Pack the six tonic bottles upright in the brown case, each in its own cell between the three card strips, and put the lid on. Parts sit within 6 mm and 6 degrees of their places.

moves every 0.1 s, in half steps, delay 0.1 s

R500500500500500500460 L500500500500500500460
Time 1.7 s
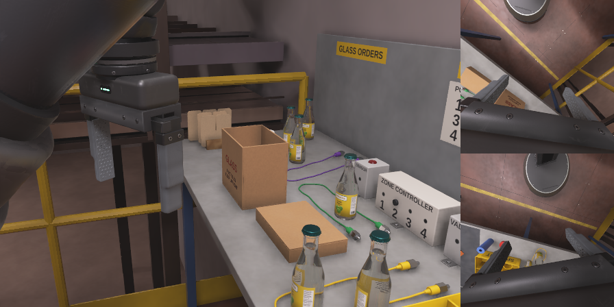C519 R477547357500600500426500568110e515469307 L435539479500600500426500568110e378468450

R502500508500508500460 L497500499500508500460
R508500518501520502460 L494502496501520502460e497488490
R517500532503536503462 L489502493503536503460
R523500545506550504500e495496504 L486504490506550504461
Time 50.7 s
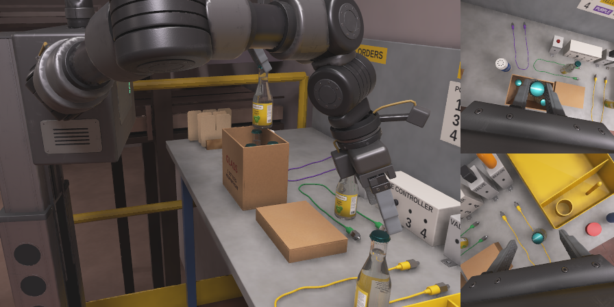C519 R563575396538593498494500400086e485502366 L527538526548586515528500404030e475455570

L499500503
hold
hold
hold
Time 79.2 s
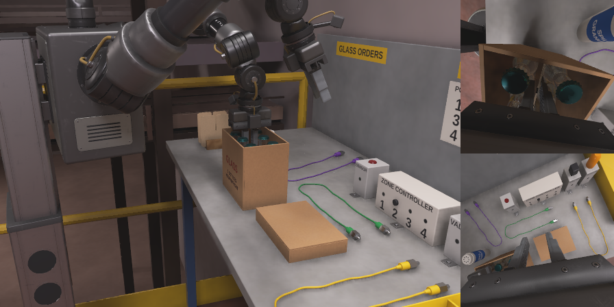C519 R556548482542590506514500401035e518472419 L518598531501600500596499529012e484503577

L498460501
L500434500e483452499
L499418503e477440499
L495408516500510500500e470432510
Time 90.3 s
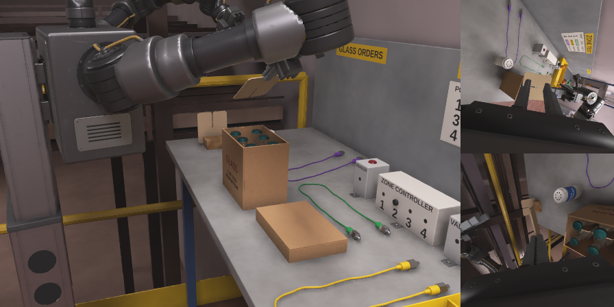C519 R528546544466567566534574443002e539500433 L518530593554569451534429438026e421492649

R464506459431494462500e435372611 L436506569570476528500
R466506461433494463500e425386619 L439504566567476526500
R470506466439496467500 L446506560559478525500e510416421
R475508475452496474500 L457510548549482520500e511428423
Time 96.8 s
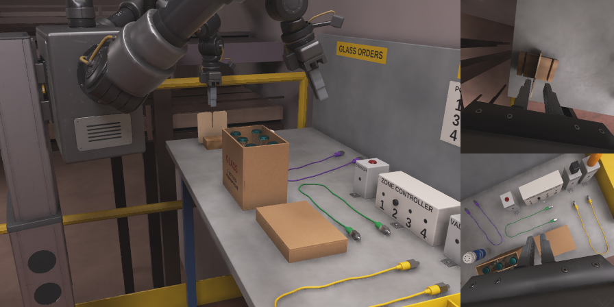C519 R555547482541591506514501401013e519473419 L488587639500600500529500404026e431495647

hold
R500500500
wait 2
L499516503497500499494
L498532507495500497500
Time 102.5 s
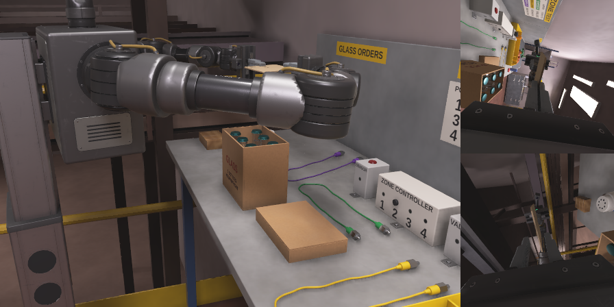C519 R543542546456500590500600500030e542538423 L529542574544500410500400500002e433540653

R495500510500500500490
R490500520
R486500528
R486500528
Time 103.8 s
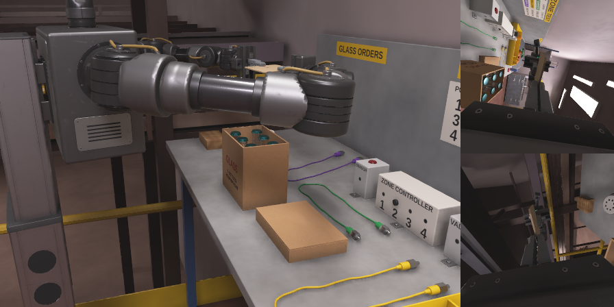C519 R540542552456500590500600500002e543539428 L530542574544500410500400500002e434540653

hold
hold
L500500500500500500524
hold
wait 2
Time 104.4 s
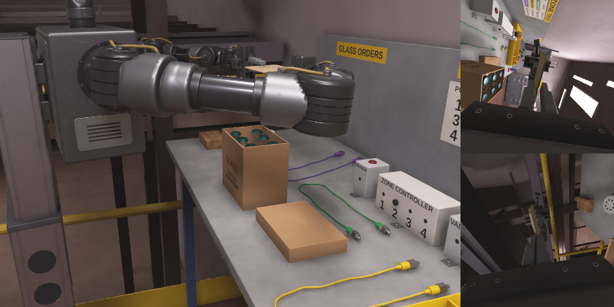C519 R540542552456500590500600500002e543539428 L530542574544500410500400500020e434540653

hold
hold
L495498510
L487498525
R497500497494500496500 L483492537507498502500
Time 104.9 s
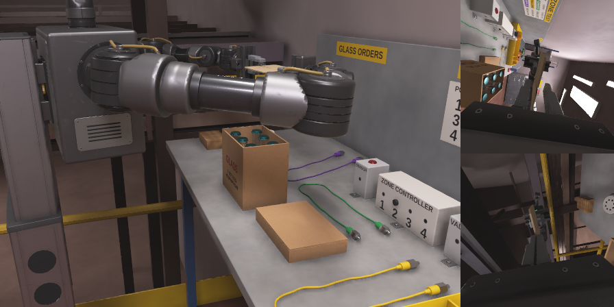C519 R540542552456500590500600500002e543539428 L529542575544500410500400500026e433540653

R490502489484500490500e501458489 L481482540521492508500
R482504476469498483500e496426482 L486464534540486514500e472394511
R473506462456496474500e493404483 L489448525557480521500
R469508451445496467500e487382485 L483444526567476526500
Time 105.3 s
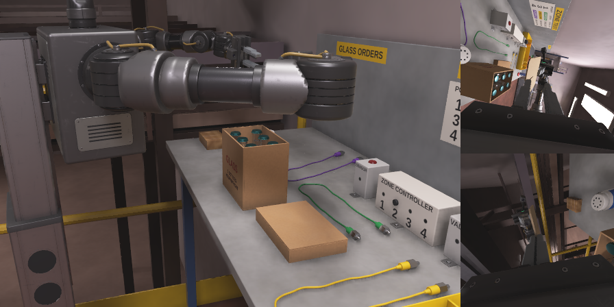C519 R538543549456516588508599486002e543531426 L526538582549520415508402482026e427530656

R467512443436496464500e480366504 L471454539570474528500
R466512442431496462500e475362521 L457472556572474527500
R466512442428494460500e467356540 L446490568572474527500
R468510439428494460500 L437502573573474529500
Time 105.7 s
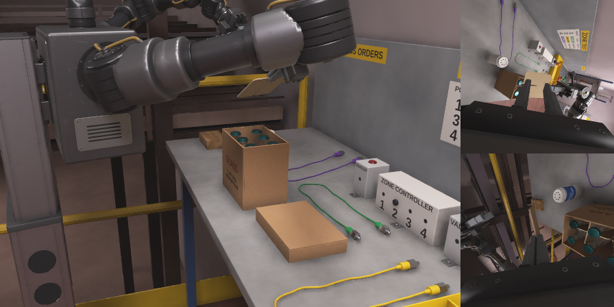C519 R531546538464562570531579447002e539507425 L520530591554564446531425442026e423500652

R468508435428494460500 L436506573573474529500
R470508434430494460500 L436504569570476528500
R473508435433494463500 L439504566568476528500e506400420
R478506444441496467500 L448506559561478525500e506404414
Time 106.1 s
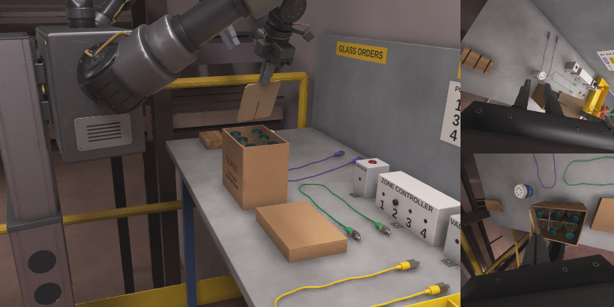C519 R525547525484594531550534421002e530481438 L507530605545589493554466423026e421478641

R482506457452498474500 L457510548549482520500e508420420
R487510473467498481500 L470512531534488514500e511450442
R492512488482498491500 L486510515520494508500e512474465
R499510498 L497508505510498505500
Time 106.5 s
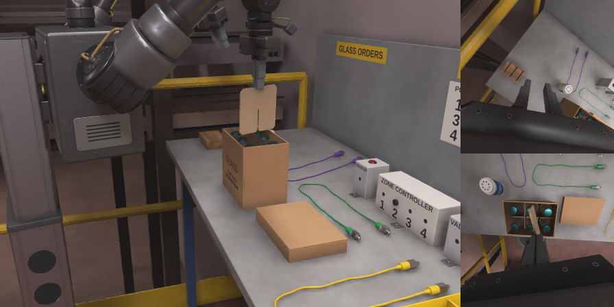C519 R522549517500600501554501416002e521467453 L499532614534591525565497424026e422463627

hold
R500502500
hold
L498500501
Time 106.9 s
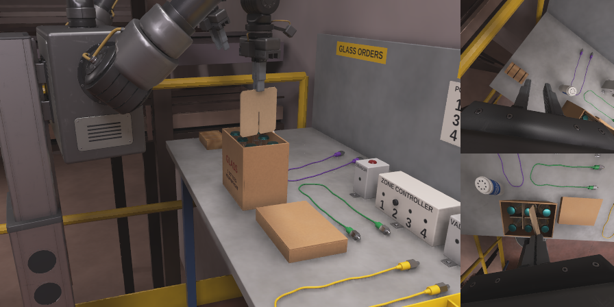C519 R522550517500600500554500416002e520466454 L499532615532591528565500424026e423461624

hold
hold
hold
hold
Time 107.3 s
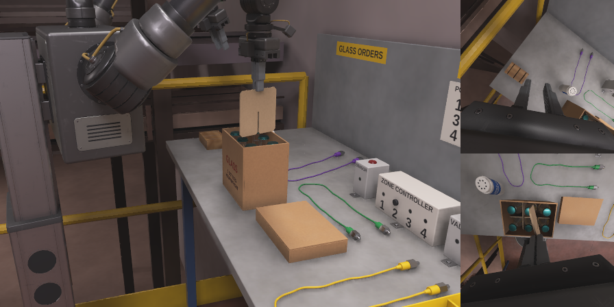C519 R522550517500600500554500416002e520467454 L499533615532591527565500424026e423461624

R500514500
R500528500
R500534500500504500500
R500532500500510500500
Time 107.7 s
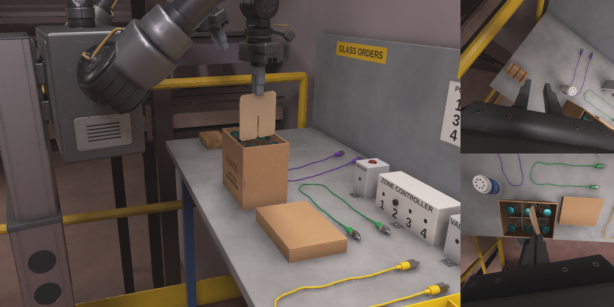C519 R522553517500600500554500416002e522468455 L499532615532591527565500424026e423461624

R500530500500518500500
R500528500500526500500
R498528501500530500500e511514507
R498530501500530500500e511514507
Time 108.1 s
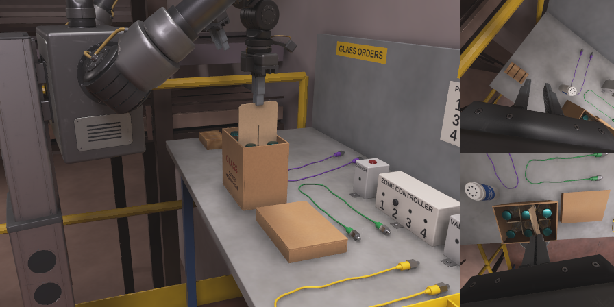C519 R522559517500600500542500409002e525472456 L499533615532591527565500424026e423461624

R500538500500522500500e513520508
R500546500500512500500e520526508
R500554500e521530512
R500556500500502500500
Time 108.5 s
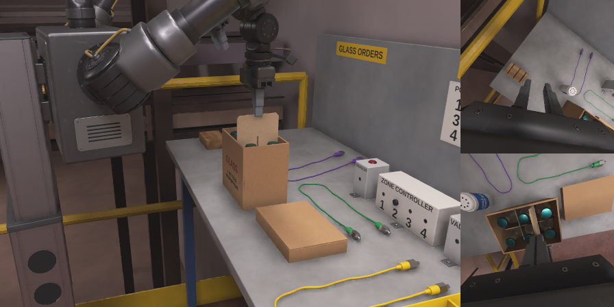C519 R522568517500600500529500404002e528476458 L499532615532591527565500424026e423461624

R499558498
R499558498
R500560500
R500558500
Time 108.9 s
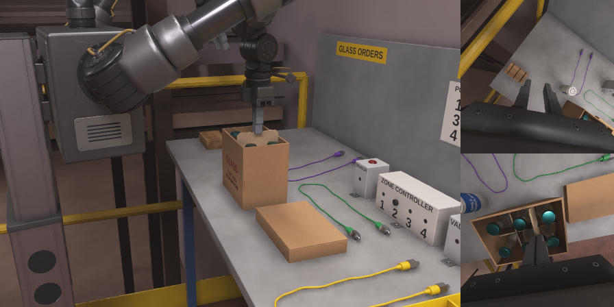C519 R522579517500600500529500404002e532483461 L499533615532591527565500424026e423461624

R500554500
R500550500
R500542500e510524511
R500530500
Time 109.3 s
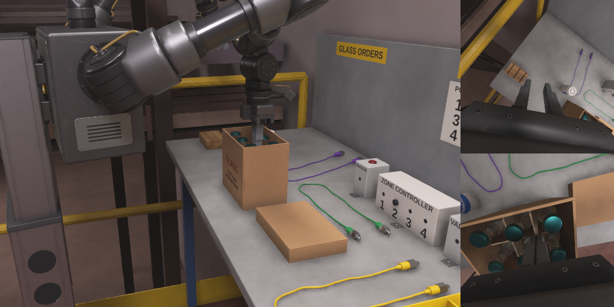C519 R522590517500600500529500404002e536491464 L499533615532591527565500424026e423461624

R500518500
R498510501
hold
R500500500500500500511
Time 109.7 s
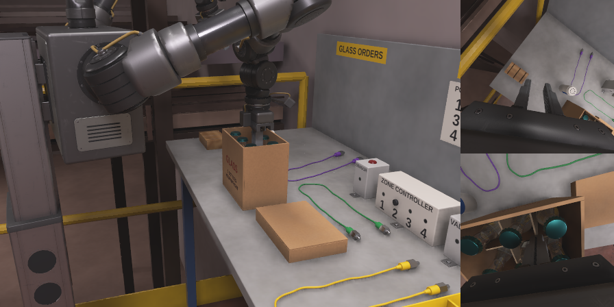C519 R522594517500600500529500404002e537494466 L499533615532591527565500424026e423461624

hold
hold
hold
hold
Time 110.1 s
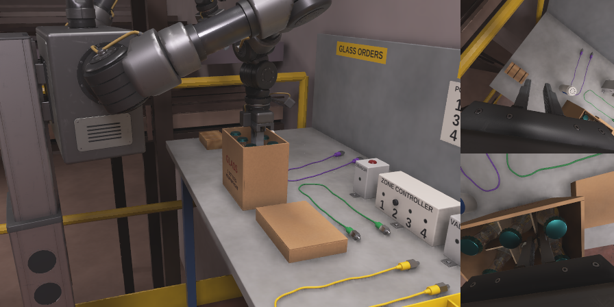C519 R522594517500600500529500404013e537494466 L499533615532591527565500424026e423461624

hold
R499482498
R499460498
R500432500
R501416504500498500487 L497500499
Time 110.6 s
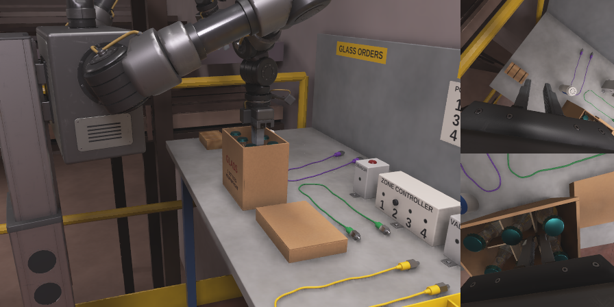C519 R522591517500600500529500404013e536491465 L499533615532591527565500424026e423461624

R519426519500496500500
R541452537500492500500e482472516
R565494557500490500500e493500544
R577526570500488500500e502524565
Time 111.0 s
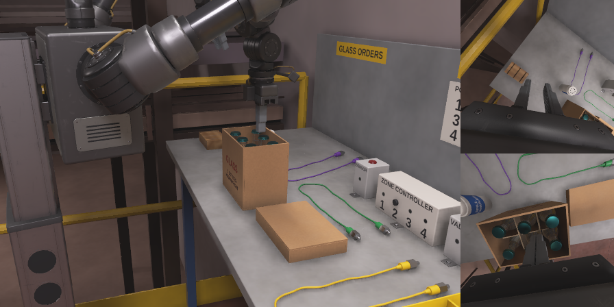C519 R526577520500600500532500405000e532483463 L499532614532591527565500424026e423461624

R578544573500486500500e505542574
R575546568500486500500e503544573
R560542554500488500500e501540561
R544536538502492499500e500532546
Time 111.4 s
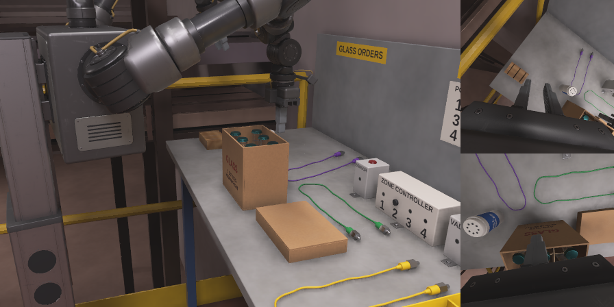C519 R541583534499600500540500408000e532489477 L499533615532591527565500424026e423461624

R526526521501494497500e500522527
R512518511
hold
hold
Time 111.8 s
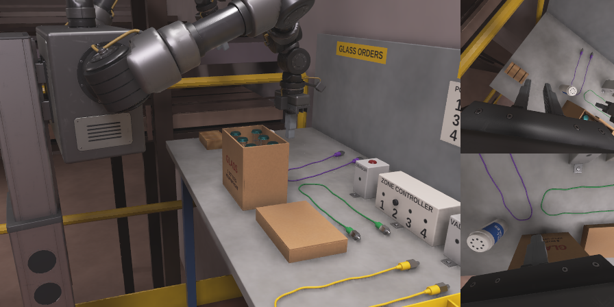C519 R547589540500600500544500410000e532494484 L499533615532591527565500424026e423461624

hold
B500500499
B500500493
B499500480
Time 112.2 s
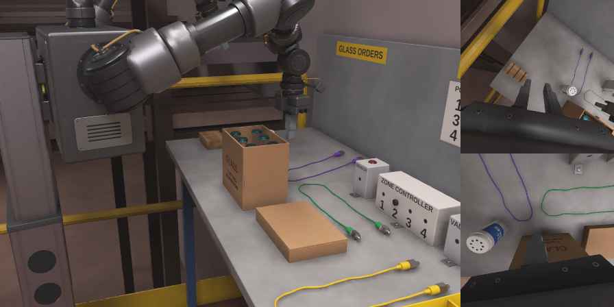C519 R547589540500600500544500410000e532494484 L499533615532591527565500424026e423461624

R501500497 L501500497 B498500465
R502500493 L504498494 B498500452
L504498492 B497500442
B497500434
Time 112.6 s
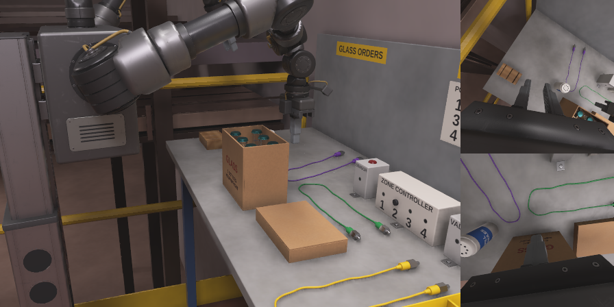C519 R550589526500600500536500407000e529494472 L509533606535591524557500418026e434461622

R499500498 L499500498 B497500428
B497500426
B496500427
B496500431
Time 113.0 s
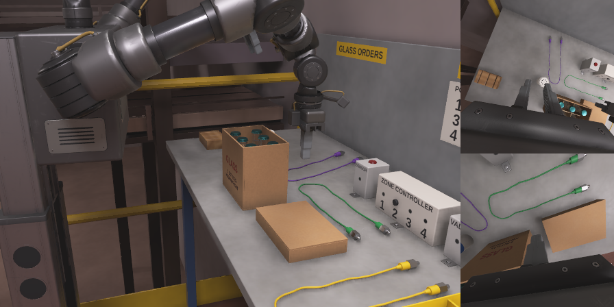C519 R551589495500600500515500401000e519494446 L527533581539591516539500408026e458461613

B497500436
B498500444
B498500455
B498500468
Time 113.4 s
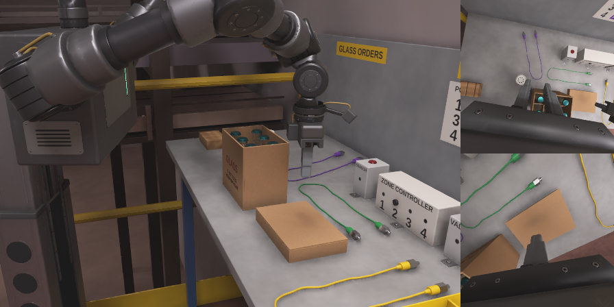C519 R545589466500600500496500400000e505494424 L539533555541591509520500402026e477461600

R499498504 L499500504 B499500483
R499498504 L497500505
R500500506 L498500507
R501500504
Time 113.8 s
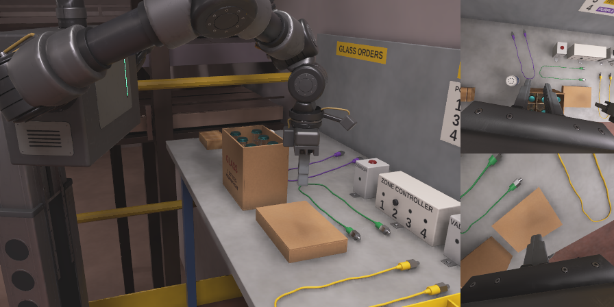C519 R542589457500600500489500401000e499494418 L542533546542591506514500401026e483461596

hold
hold
hold
hold
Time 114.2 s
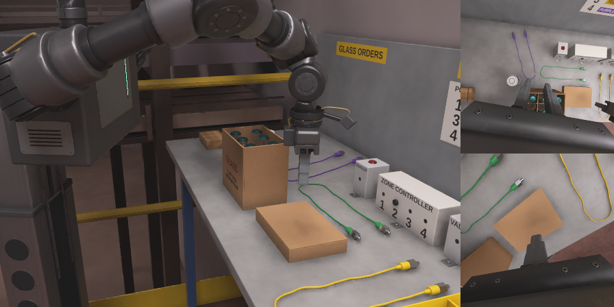C519 R543589458500600500489500401000e500494419 L542533547542591506514500401026e483461596

hold
R501516502
R501534502
R500558500
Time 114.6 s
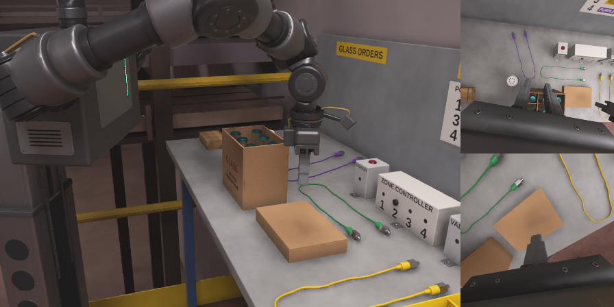C519 R543590458500600500489500401000e500495419 L541533547542591506514500401026e483461596

R503574501500498500500
R503586503
R503586503
R501572502
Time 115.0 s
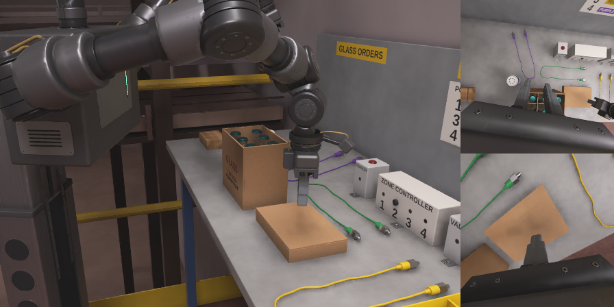C519 R543604459500600500490500400000e504505420 L541533547542591506514500401026e483461596

R500554500
R500532500e506530500
R500518500e504526492
hold
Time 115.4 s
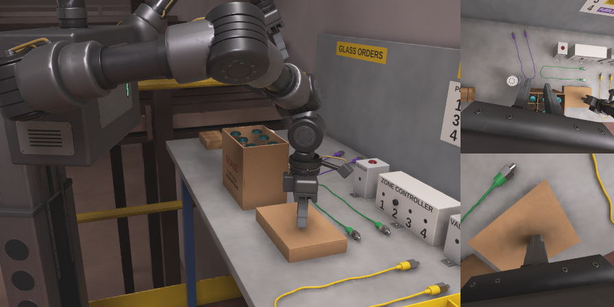C519 R543616459500600500490500400000e506514421 L542533547542591506514500401026e483461596

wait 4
R500500500
R500504500
hold
R500506500
hold
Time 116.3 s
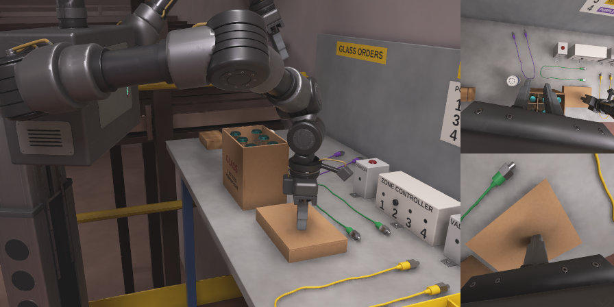C519 R543617459500600500490500400000e506516420 L541533547542591506514500401026e483461596

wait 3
R501504496
R500504487
R501504479
R501506477
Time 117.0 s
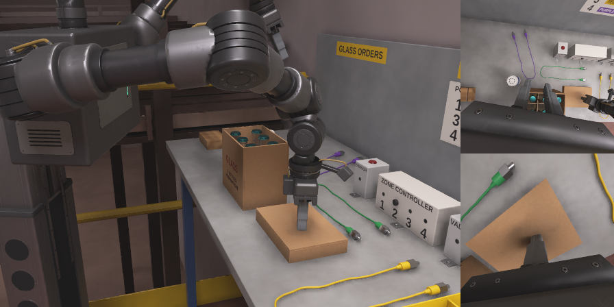C519 R543617458500600500490500400000e506516419 L541533547542591506514500401026e483461596

R501506477
R501504477
R501504477
R501506477
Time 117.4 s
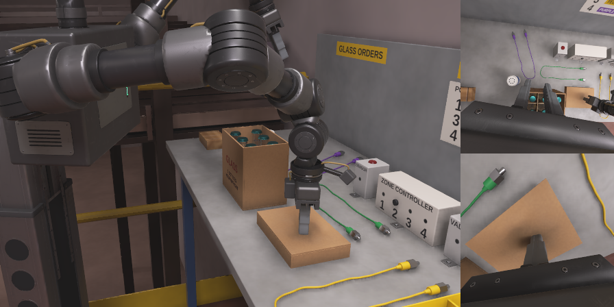C519 R543617454500600500490500400000e505515416 L541533547542591506514500401026e483461596

R500506475
R500506475
R500506481
hold
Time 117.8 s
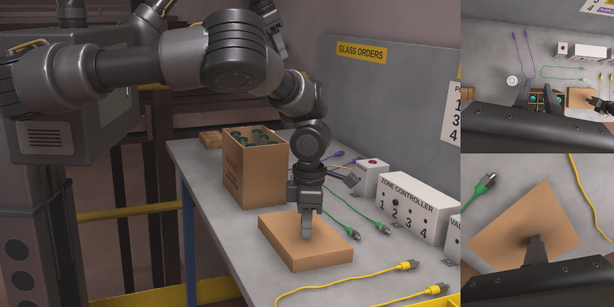C519 R544617449500600500490500400000e505515413 L541533547542591506514500401026e483461596

hold
hold
hold
R499490496 L499512485499500503474
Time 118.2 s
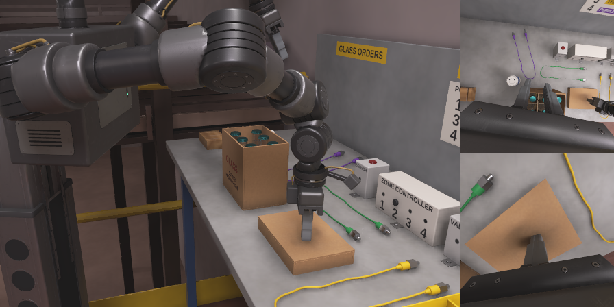C519 R544617448500600500490500400000e504515412 L541533547542591506514500401026e483461596

R501474496500498500500 L498524469499498504500
R503450491500488500500 L496540449499498509500
R506438481500476500500 L495550434499496511500
R515442455500468500500 L494562422497496511500
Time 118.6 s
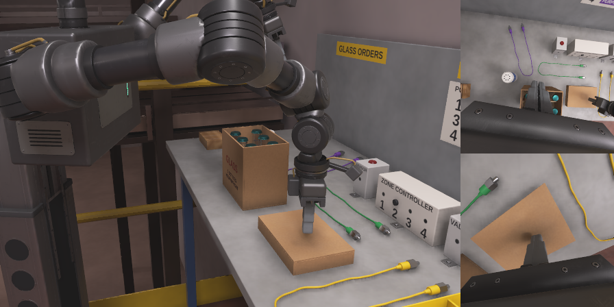C519 R544612447500600500493500400000e503512411 L541537542539592506515500401002e486462592

R526458433500464500500e484482465 L492570416496496514500
R531480421500466500500e489508459 L492576412496496514500
R530498425500468500500e494516468 L494578411496494514500
R522514445500476500500e498518480 L494578411496494514500
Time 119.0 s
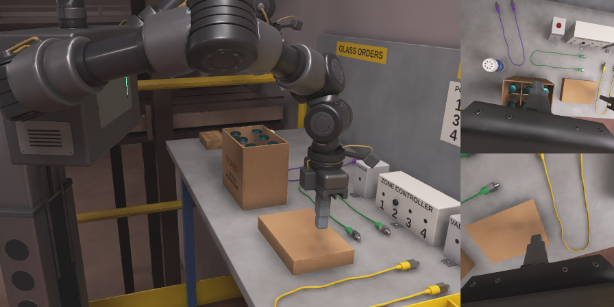C519 R549603434500600500519500402000e501507405 L539553524529596505519499402000e497468577

R512520467500484500500e503524489 L491578415496496514500
R505520488e504526492 L491580419496496514500
R501512497e503518497 L491580421496496514500
Re502510499 L494582422496496514500
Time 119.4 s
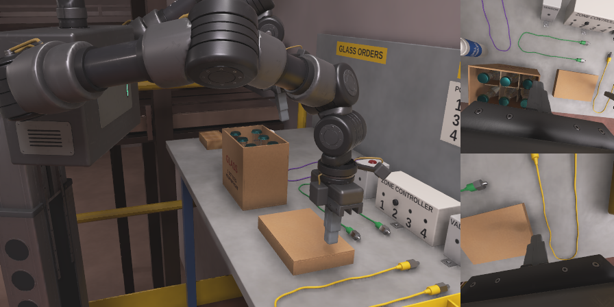C519 R552606427500600500529500404000e501512402 L538569506519598504523499403000e506478561

L493584420496496514500
L492586425496496514500
L492590431496494514500
L494592441496494514500e516572440
